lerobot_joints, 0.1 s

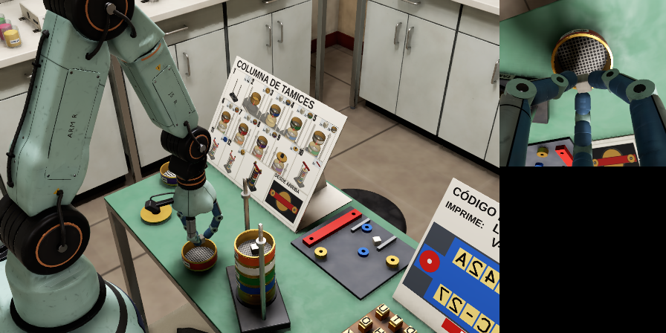R joints -7 17 141 -3 17 -33, 304 38 77, 1 -1 -100, 73 68 0, 16, tips 0 -15 146, 13 7 147, -15 9 147. Torso joints 321. Base. Camera -131 -763 922, 47 65 -59, 79 -61 -4
{"j1.pos": -7.3, "j2.pos": 16.9, "j3.pos": 141.4, "j4.pos": -3.0, "j5.pos": 17.4, "j6.pos": -33.1, "grip.pos": 11, "thumb_x.pos": 0.0, "thumb_y.pos": -15.2, "thumb_z.pos": 146.2, "index_x.pos": 13.1, "index_y.pos": 7.5, "index_z.pos": 146.5, "middle_x.pos": -14.8, "middle_y.pos": 8.6, "middle_z.pos": 146.7, "t1.pos": 321.2, "forward.pos": 0.0, "left.pos": 0.0, "turn_left.pos": 0.0}

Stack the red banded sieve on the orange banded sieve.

{"j1.pos": -7.7, "j2.pos": 16.6, "j3.pos": 142.1, "j4.pos": -3.1, "j5.pos": 17.0, "j6.pos": -33.7, "grip.pos": 1, "thumb_x.pos": 0.0, "thumb_y.pos": -10.9, "thumb_z.pos": 144.4, "index_x.pos": 9.3, "index_y.pos": 5.6, "index_z.pos": 144.7, "middle_x.pos": -9.8, "middle_y.pos": 4.5, "middle_z.pos": 144.4, "t1.pos": 321.2, "forward.pos": -0.1, "left.pos": 0.1, "turn_left.pos": 0.0}
